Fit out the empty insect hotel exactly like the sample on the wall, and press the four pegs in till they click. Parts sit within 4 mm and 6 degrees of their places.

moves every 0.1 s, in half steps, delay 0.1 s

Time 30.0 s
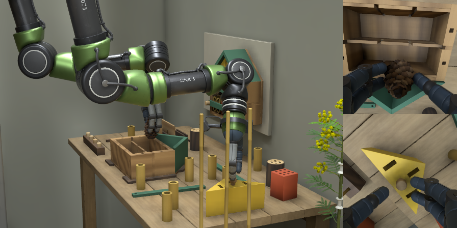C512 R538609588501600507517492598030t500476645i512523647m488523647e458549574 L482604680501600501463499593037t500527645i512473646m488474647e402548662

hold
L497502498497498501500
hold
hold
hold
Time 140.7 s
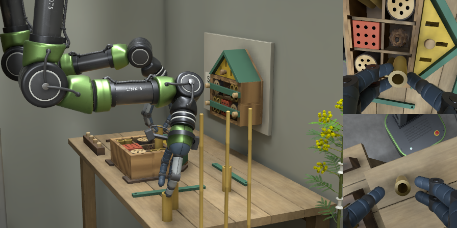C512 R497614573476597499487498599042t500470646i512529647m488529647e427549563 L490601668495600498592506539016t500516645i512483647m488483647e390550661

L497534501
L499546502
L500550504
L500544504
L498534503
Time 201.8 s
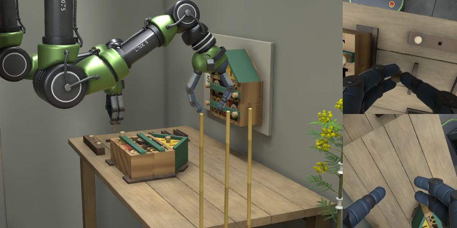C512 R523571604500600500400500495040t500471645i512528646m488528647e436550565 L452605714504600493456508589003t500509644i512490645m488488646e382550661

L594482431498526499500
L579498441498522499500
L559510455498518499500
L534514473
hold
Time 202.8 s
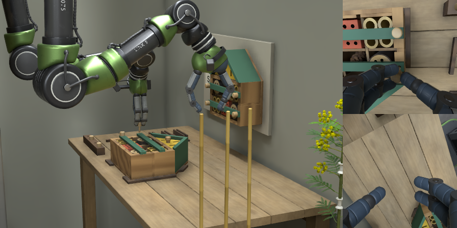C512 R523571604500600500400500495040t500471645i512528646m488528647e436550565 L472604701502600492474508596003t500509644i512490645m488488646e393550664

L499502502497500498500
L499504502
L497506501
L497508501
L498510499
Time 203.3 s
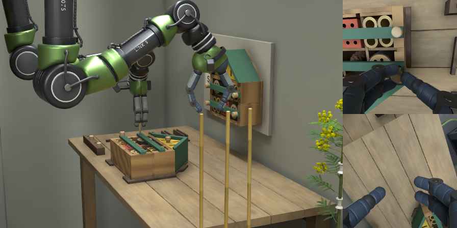C512 R523571604500600500400500495040t500471645i512528646m488528647e436550565 L472605701503599490474510596003t500509644i512490646m488489646e393550664

L498510499
L498510499
L497508501
hold
hold
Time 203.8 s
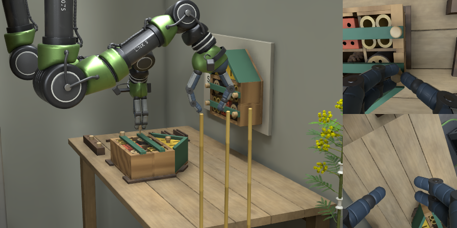C512 R523571604500600500400500495040t500471645i512528646m488528647e436550565 L472607701503599490474510596003t500509644i512490646m488489646e393550664

hold
L498506499t500487494i500509496m500515493
L498512499t500478488i500516492m500522489
L498516499t500474484i500520490m500525486
L498518499t500474484m500525486
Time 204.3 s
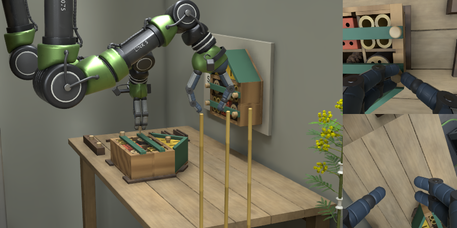C512 R523571604500600500400500495040t500471645i512528646m488528647e436550565 L472607701503599490474510596002t500508644i512491645m488489646e393550664

L497520501
L497518501t500474483i500521489m500523488
L497520501t500474484
L497522501
L497522501
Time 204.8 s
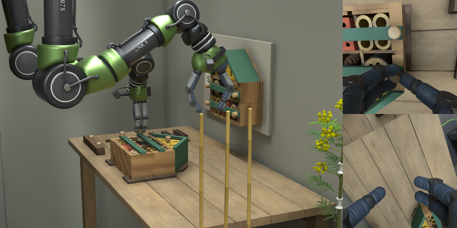C512 R523571604500600500400500495040t500471645i512528646m488528647e436550565 L472610701503599490474510596000t500507643i512491645m488489646e393550664

hold
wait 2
L498508499t500487493i500511495m500513495
L498506499t500499500i500501500m500501500
L498504499t500501500i500499500m500499500
L498502499t500502500i500497500m500497500
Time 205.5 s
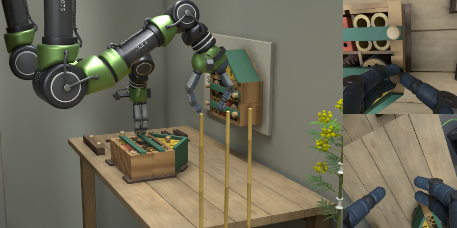C512 R523571604500600500400500495040t500471645i512528646m488528647e436550565 L472611701503599490474510596002t500508643i512490645m488488646e393550664

L498500499t500503500i500496500m500497500
L498496499t500509501i500491501m500492501
L498482499t500513502i500488502m500490501
L494468503t500510501i500488501m500490500
L471458523500502500500t500506501i500495501m500496500
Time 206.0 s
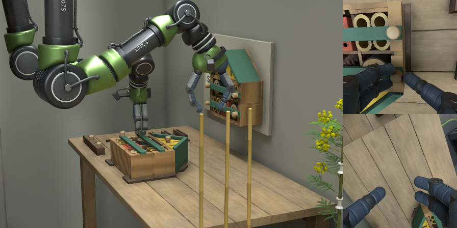C512 R523571604500600500400500495040t500471645i512528646m488528647e436550565 L472610701503599490474510596018t500517644i512482646m488481646e393550664

L446460548500504500500i500499500m500500501
L418472573500508500500m500502500
L400488588502508501500
L391504597502508501500
L388514598502508501500
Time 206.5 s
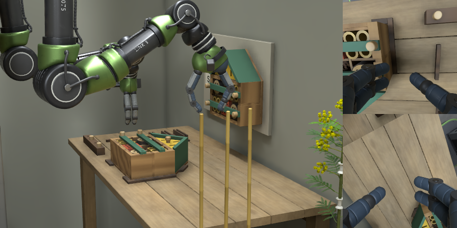C512 R523571604500600500400500495040t500471645i512528646m488528647e436550565 L462604711503599490477510597028t500523645i512477646m488478647e386550663

L388524598502508501500
L389534596503510499500
L392544595504510500500
L397554589504508500500
L415564574503506502500
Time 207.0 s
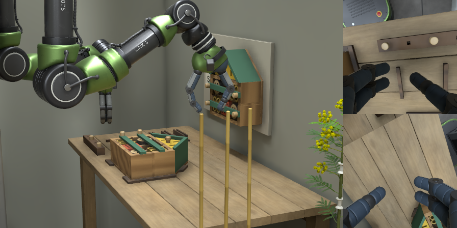C512 R523571604500600500400500495040t500471645i512528646m488528647e436550565 L439609730502599490483510598028t500523645i512477646m488478646e379550658

L436568556502506501500
L464552532
L482530515503502499500
hold
hold
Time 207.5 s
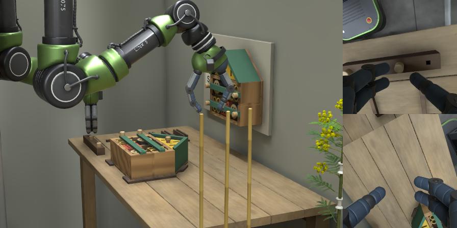C512 R523571604500600500400500495040t500471645i512528646m488528647e436550565 L427620741501600490487510599028t500523645i512477646m488478646e380550658

hold
L497520498t500496500i500504500m500504500
L497538498
L497540498t500496500i500505500m500504500
Lt500496500i500505500m500504500
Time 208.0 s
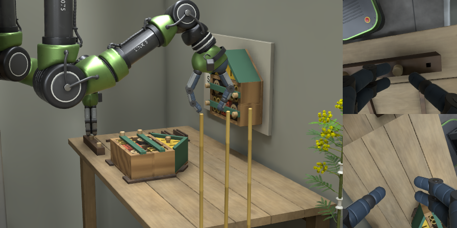C512 R523571604500600500400500495040t500471645i512528646m488528647e436550565 L427623741501600491486509599023t500520645i512480646m488481646e380550658

Lt500496500i500505500m500504500
Lt500496500i500505500m500504500
Lt500496500i500505500m500504500
Lt500496500i500505500m500504500
Lt500496501i500499500m500499500
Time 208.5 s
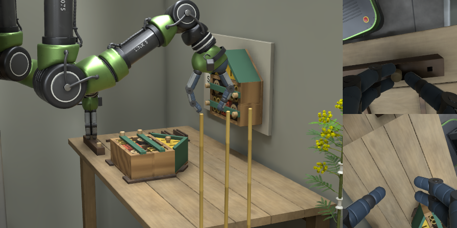C512 R523571604500600500400500495040t500471645i512528646m488528647e436550565 L427626741501600492486508599012t500515645i512486647m488485646e381550659

Li500499500m500499500
Lt500496501
L497502496t500495500
L497492496t500497500
L497480494t500496497i500505498m500505498
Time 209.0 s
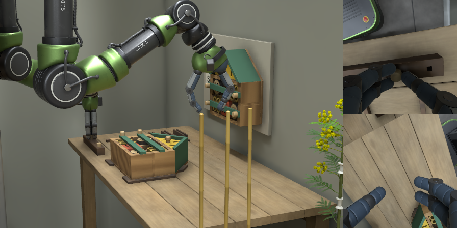C512 R523571604500600500400500495040t500471645i512528646m488528647e436550565 L427625741501600492486508599008t500510646i512486647m488485647e381550659

L497462496t500492495i500510496m500510496
L501446494t500488493i500513495m500513495
L515438469500504500500i500510496m500511496
L532434440500508500500t500489495i500508497
L547436409499512502500i500505498m500511496
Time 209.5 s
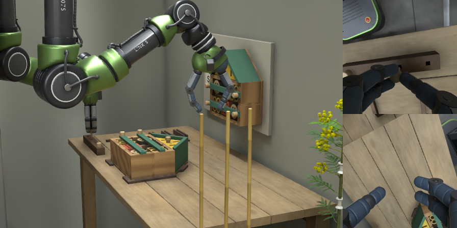C512 R523571604500600500400500495040t500471645i512528646m488528647e436550565 L427618740502600492487508599003t500508644i512490645m488486646e379550657

L555442393500514500500
L561450383500514500500m500512496
L565456380498514499500
L566462379498514499500
L567466377497514501500
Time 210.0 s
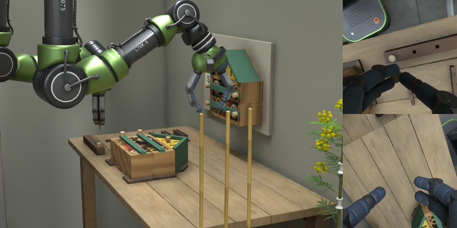C512 R523571604500600500400500495040t500471645i512528646m488528647e436550565 L439607720500600493496507600002t500508644i512491645m488486646e372549653

L566470374498516499500
L566472374498516499500
L566476374498516499500
L566478374498514499500
L569482374497514501500
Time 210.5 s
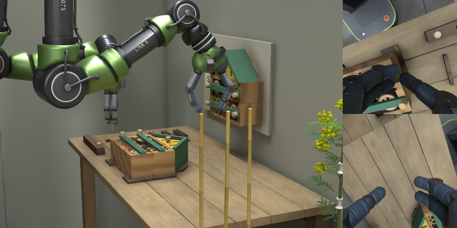C512 R523571604500600500400500495040t500471645i512528646m488528647e436550565 L452601695499600493506507600002t500508644i512491645m488486646e369549657

L570486372496514500500
L570492372497516501500
L569498374498516499500
L567506373498516499500
L564516378498514499500
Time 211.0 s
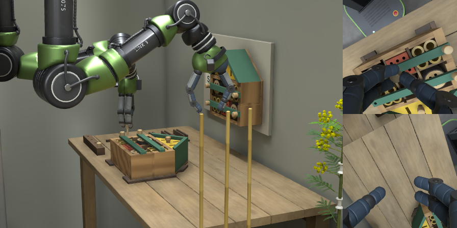C512 R523571604500600500400500495040t500471645i512528646m488528647e436550565 L467598671498600493517507598002t500508644i512491645m488486646e379550661

L553526397498512499500
L540532424497510501500
L523526455t500490496i500504499m500513495
hold
hold
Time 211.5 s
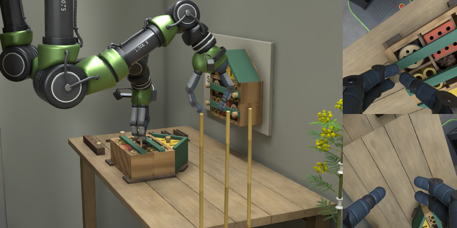C512 R523571604500600500400500495040t500471645i512528646m488528647e436550565 L477603651497600493525508597003t500508644i512490645m488486646e391550659

hold
hold
L497500501499500497500
hold
L497504501
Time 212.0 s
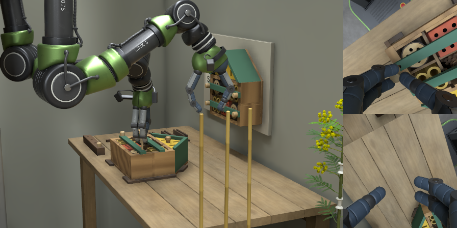C512 R523571604500600500400500495040t500471645i512528646m488528647e436550565 L478604651497600492525509596003t500508644i512490646m488486646e391550659

L497506501
L497508501
L497510501
L498510499
L500510500
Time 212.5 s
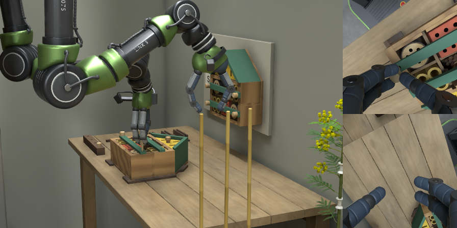C512 R523571604500600500400500495040t500471645i512528646m488528647e436550565 L478605651498600491525509596003t500508644i512490646m488486646e390550659

L500508500
hold
hold
hold
L498506499t500483491i500511496m500519491
L498512499t500475484i500518491m500526486
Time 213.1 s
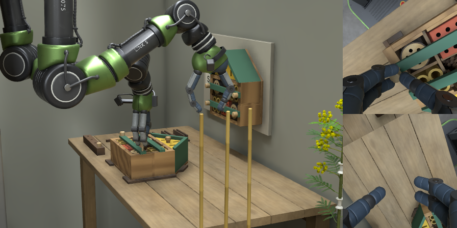C512 R523571604500600500400500495040t500471645i512528646m488528647e436550565 L478607651498600491525509596003t500508644i512490645m488486646e391550659

L498516499t500474484
L498520499i500519491m500527486
L500518500t500474483i500521489m500524488
L500518500m500524489
L499522502
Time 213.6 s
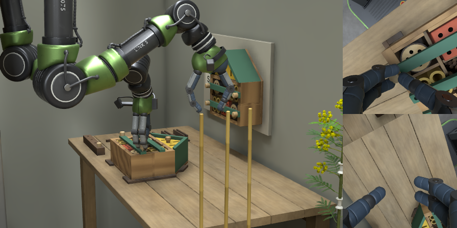C512 R523571604500600500400500495040t500471645i512528646m488528647e436550565 L478609651498600491525509596000t500506643i512491645m488487646e391550659

L499526502
hold
hold
Lt500478486
L498520499
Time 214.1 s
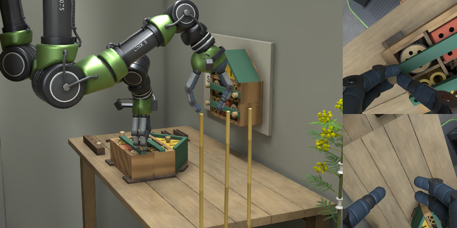C512 R523571604500600500400500495040t500471645i512528646m488528647e436550565 L478610651498600491525509596000t500503641i512492644m488485646e391550659

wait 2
L498516499t500481490i500516493m500523490
L498514499t500496498i500505498m500511495
L498512499t500513504i500491502m500498500
L498510499t500520505i500486503m500493501
L498506499t500520505i500482504m500492501
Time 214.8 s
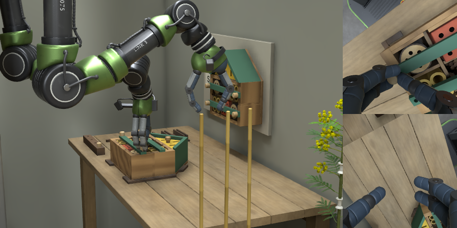C512 R523571604500600500400500495040t500471645i512528646m488528647e436550565 L478610651498600491525509596000t500506642i512493643m488484646e391550659

L498498499t500519503i500484502
L497488501t500518503i500494501m500498500
L496474500t500507501i500500499
L493464492t500498500i500503500
L491466479t500494500
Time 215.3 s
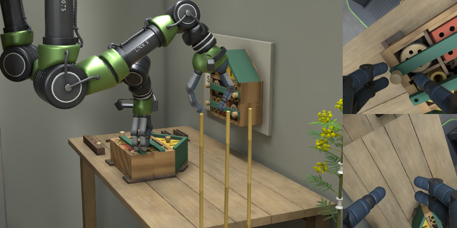C512 R524571604500600500400500495040t500471645i512528646m488528647e436550565 L478609651498600492525509596036t500529646i512475647m488477647e391550659

L489478466
L489488459
L489500466
L493508480
L495514493
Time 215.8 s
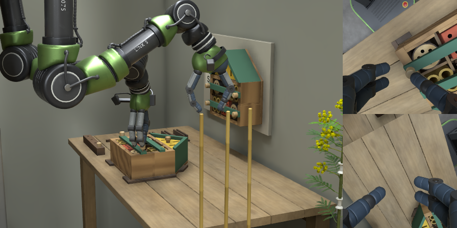C512 R523571604500600500400500495040t500471645i512528646m488528647e436550565 L477605645498600492525508596029t500524646i512478647m488478647e391550658

L497520498
L497522498t500498500
L495526497t500498500
hold
L493524496
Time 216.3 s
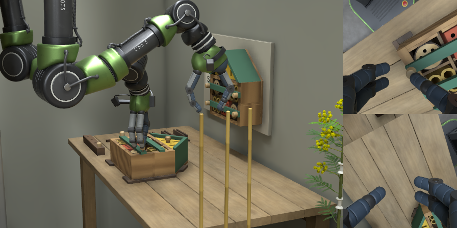C512 R523571604500600500400500495040t500471645i512528646m488528647e436550565 L477606645499600493525507597028t500523645i512478647m488478647e391550658

Lt500500501
hold
Lt500500502
hold
L493524496t500501503
L493528496
L493530496
L494530494
Lt500502503
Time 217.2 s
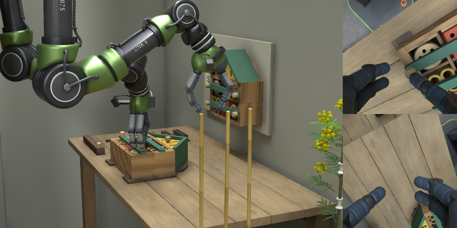C512 R523571604500600500400500495040t500471645i512528646m488528647e436550565 L477606645500600494525506597027t500522645i512478647m488478647e391550658

hold
hold
hold
L489502508494498503500
L481484521494496503500t500499501
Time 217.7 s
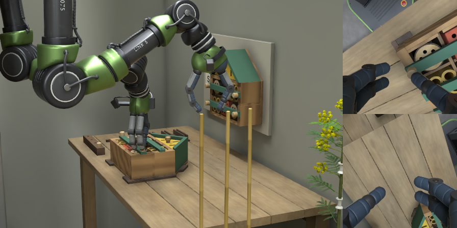C512 R523571604500600500400500495040t500471645i512528646m488528647e436550565 L477607645499600494525506597030t500525646i512478647m488478647e391550658

L464478556495488502500t500498501
L451476587497482501500t500499500
L437484612499478502500t500499499
L431492619500476500500
L431502622500476500500t500500499
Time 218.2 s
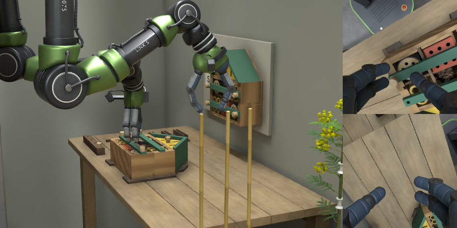C512 R524571604500600500400500495040t500471645i512528646m488528647e436550565 L470604656499600491517509598029t500523647i512478647m488478647e383551661

L432508620500476500500t500500499
L434512621502476501500
L435516620502476501500
L435520620503476499500
L435524620503476499500
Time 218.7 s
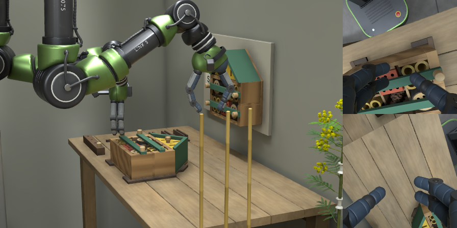C512 R523571604500600500400500495040t500471645i512528646m488528647e436550565 L457605680500600490500510600028t500523646i512478647m488478647e371550660

L435528620503476499500
L433532619502476501500
L436538618502476501500
L440546611503478502500
L451556592504480500500
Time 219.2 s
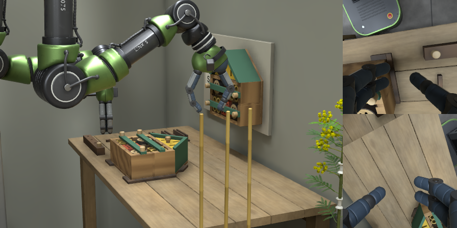C512 R523571604500600500400500495040t500471645i512528646m488528647e436550565 L444611704502599490483510598028t500523646i512478647m488478647e368549654

L462558568504486500500
L476544542503492499500
hold
hold
hold
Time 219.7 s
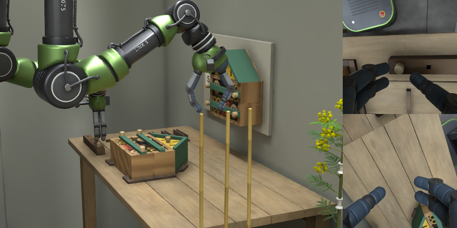C512 R523571604500600500400500495040t500471645i512528646m488528647e436550565 L436620718503600491474509596028t500523646i512478647m488478647e372550653

hold
L499520497t500496500i500505500m500505500
L497538496t500495500m500506500
L497538496t500495500i500506500
Lt500495500i500506500m500506500
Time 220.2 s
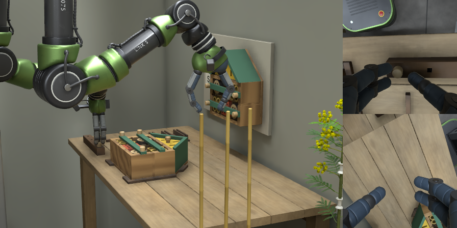C512 R523571604500600500400500495040t500471645i512528646m488528647e436550565 L436624718503600492474509596021t500519646i512481647m488482647e373550653

L498508499t500495500i500506500m500506500
Lt500495500i500506500m500506500
Lt500495500i500506500m500506500
L497504496499498502500t500495500i500501499m500501499
Lt500496500i500500499m500500499
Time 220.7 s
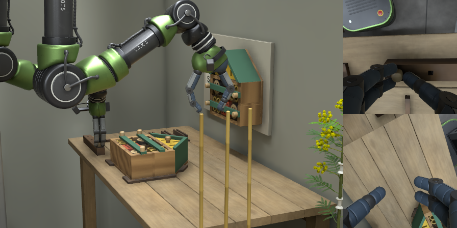C512 R523571604500600500400500495040t500471645i512528646m488528647e436550565 L436626718503600492474508596008t500512645i512488647m488488648e373550654

Lt500499499i500504498m500504498
Lt500494497i500509497m500509497
L497502496t500490495i500513496m500513496
L497490498t500488494m500513495
L498478499i500511496
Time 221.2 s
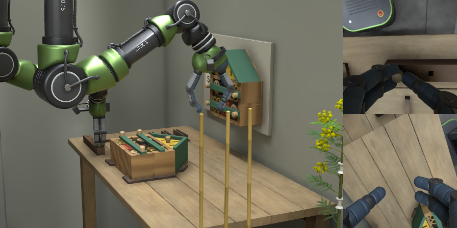C512 R523571604500600500400500495040t500471645i512528646m488528647e436550565 L436626718502600492473508596004t500511644i512490646m488489647e373550654

L498460499
L502446497t500489495i500509496
L514428480500504500500
L531416462500508500500
L549414441500512500500
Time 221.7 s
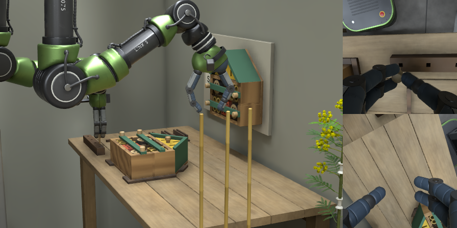C512 R523571604500600500400500495040t500471645i512528646m488528647e436550565 L437616717502600492474508596003t500510644i512491646m488490647e372550653

L563418425500514500500
L574428413498516499500
L580436407498518499500
L584446403498518499500
L585454401498518499500
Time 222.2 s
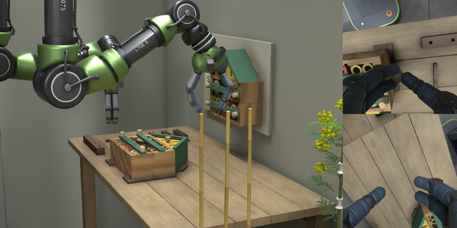C512 R523571604500600500400500495040t500471645i512528646m488528647e436550565 L451601701501600492484508598003t500510644i512491646m488490647e372550657

L586462399498518499500
L587468398497518501500
L588476396497518501500
L591482395498518499500
L589494394498518499500
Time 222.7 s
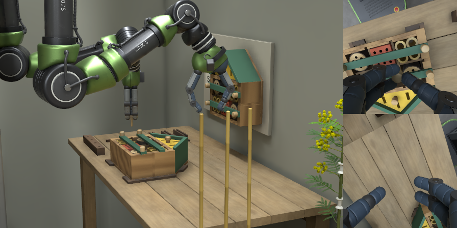C512 R523571604500600500400500495040t500471645i512528646m488528647e436550565 L469594681500600492497508600003t500510644i512491646m488490647e383550661

L588506396498518499500
L586522399498518499500
L580538407498516499500
L562550427498514499500
L541552447
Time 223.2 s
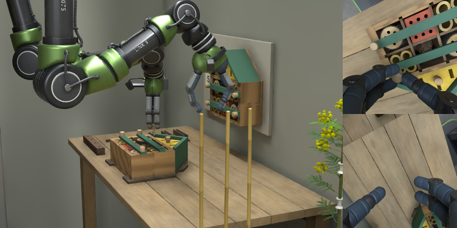C512 R523571604500600500400500495040t500471645i512528646m488528647e436550565 L487598661499600492509508599003t500510644i512491646m488490647e399549659

L520538472
L507520488
hold
hold
hold
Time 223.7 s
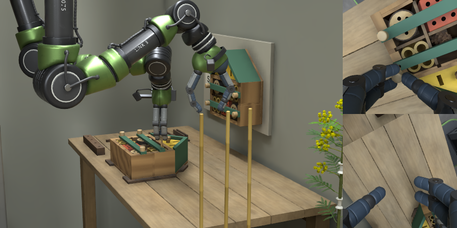C512 R523571604500600500400500495040t500471645i512528646m488528647e436550565 L491604656499600491512509599003t500510644i512491646m488490647e405548657

hold
L498500499501502498500
L497502498503502499500
hold
L497502498
L497504498
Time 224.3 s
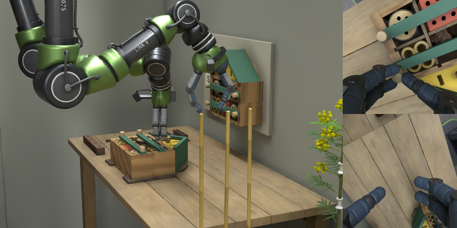C512 R523571604500600500400500495040t500471645i512528646m488528647e436550565 L491604656499600492513508599003t500510644i512491646m488490647e404548657

L498506499
L497508501
L499510502
L499510502
L499508502
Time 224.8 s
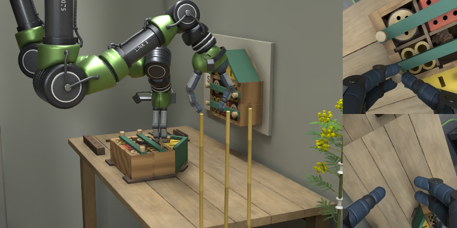C512 R523571604500600500400500495040t500471645i512528646m488528647e436550565 L491606656499600492513508599003t500510644i512491646m488490647e404548657

hold
L497502501
hold
hold
L498506499t500482491i500515494m500518492
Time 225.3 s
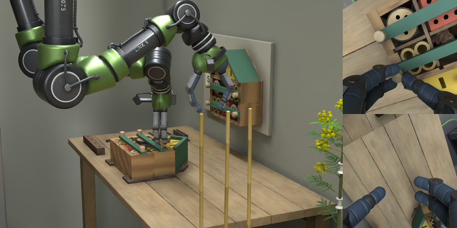C512 R523571604500600500400500495040t500471645i512528646m488528647e436550565 L492607656499600492513508599003t500510644i512491646m488490647e404548657

L498512499t500474484i500522489m500525487
L498516499t500473484
L497518501m500525486
L499518502t500475485m500526486
L499518502i500522488
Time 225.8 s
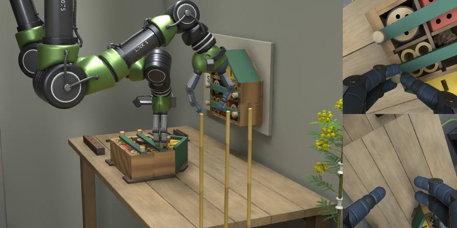C512 R523571604500600500400500495040t500471645i512528646m488528647e436550565 L492609656499600492513508599001t500508643i512492646m488490646e405548657

L497522501
L497524501
hold
hold
Lt500475485i500522488m500525487
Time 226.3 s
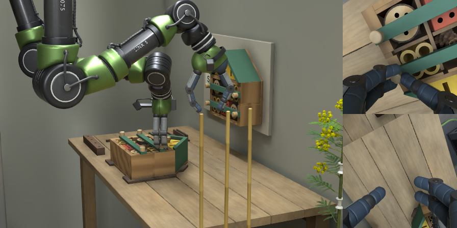C512 R523571604500600500400500495040t500471645i512528646m488528647e436550565 L492611656500600492513508599000t500508643i512492646m488490646e405548657

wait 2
L497510501t500487494i500512495m500513495
L497508501t500501500i500501500m500501500
L497506501t500501500i500499500m500499500
L498504499t500502500i500497500m500497500
L498502499t500503500i500496500m500496500
